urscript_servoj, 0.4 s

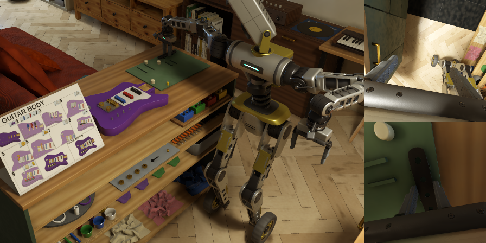R joints 99 131 -104 41 -88 81 -87, -147 -743 29, 0 0 -100, -5 -100 0, 33. L joints -15 112 23 99 111 -92 17, 379 431 236, 0 0 -100, 0 -100 0, 110. Torso joints 424. Base. Camera 1570 802 1189, -63 -51 -59, -65 76 4
servoj([1.7310, 2.2936, -1.8181, 0.7193, -1.5440, 1.4084, -1.5139]) # right
rq_move(179) # right
servoj([-0.2688, 1.9464, 0.3944, 1.7316, 1.9443, -1.6120, 0.2933]) # left
rq_move(0) # left
set_torso([0.424])
set_base([0.000, 0.000, 0.0000])

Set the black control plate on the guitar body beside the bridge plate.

servoj([1.6101, 2.3238, -1.7176, 0.8125, -1.5073, 1.4669, -1.4631]) # right
rq_move(255) # right
set_base([0.000, 0.000, 0.0001])
